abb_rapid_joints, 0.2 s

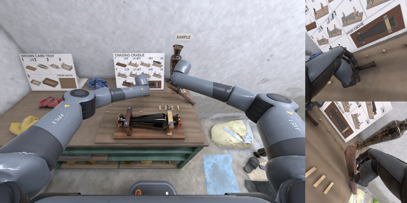R joints 66 48 -69 88 49 -76 47, 683 -183 129, -14 -28 -95, 98 6 -16, 26, tips 17 26 123, 26 72 125, 6 65 123, -14 61 120. L joints 74 26 -90 58 52 -61 87, 738 97 29, -6 1 -100, -92 -40 5, 0, tips 17 -35 108, 24 -52 109, 6 -45 64, -14 -43 57. Torso joints 629. Base. Head 0 47. Camera 130 0 603, 68 0 -73, 0 -100 0
T_ROB_R: MoveAbsJ [65.9,48.4,-68.6,88.0,49.2,-75.6,47.4], vmax, fine, tool0;
T_ROB_R: g_MoveTo 25.8;
T_ROB_R: Set_thumb [17.3,26.2,123.0];
T_ROB_R: Set_index [25.8,71.9,124.7];
T_ROB_R: Set_middle [5.6,65.2,123.2];
T_ROB_R: Set_ring [-13.9,61.1,119.5];
T_ROB_L: MoveAbsJ [73.9,25.9,-90.5,58.3,52.0,-61.3,87.1], vmax, fine, tool0;
T_ROB_L: g_MoveTo 0.0;
T_ROB_L: Set_thumb [17.2,-34.6,107.7];
T_ROB_L: Set_index [24.3,-51.6,108.9];
T_ROB_L: Set_middle [5.6,-44.9,63.8];
T_ROB_L: Set_ring [-13.6,-43.1,56.6];
Set_torso [628.6];
Set_base [0.0,0.0,0.0];
Set_head [0.1,47.1];

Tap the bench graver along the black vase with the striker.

T_ROB_R: MoveAbsJ [65.6,48.5,-69.3,88.1,47.9,-75.1,47.3], vmax, fine, tool0;
T_ROB_R: g_MoveTo 11.1;
T_ROB_R: Set_thumb [21.6,51.9,114.2];
T_ROB_R: Set_index [23.8,50.7,118.6];
T_ROB_R: Set_middle [5.6,63.5,122.7];
T_ROB_R: Set_ring [-13.8,61.1,119.6];
T_ROB_L: MoveAbsJ [74.3,26.1,-91.7,58.7,52.6,-60.7,87.8], vmax, fine, tool0;
T_ROB_L: g_MoveTo 0.4;
T_ROB_L: Set_thumb [21.0,-48.7,101.9];
T_ROB_L: Set_index [23.4,-34.0,92.3];
T_ROB_L: Set_middle [5.6,-44.5,63.8];
T_ROB_L: Set_ring [-13.4,-42.6,56.8];
Set_torso [629.8];
Set_base [-0.1,0.0,0.0];
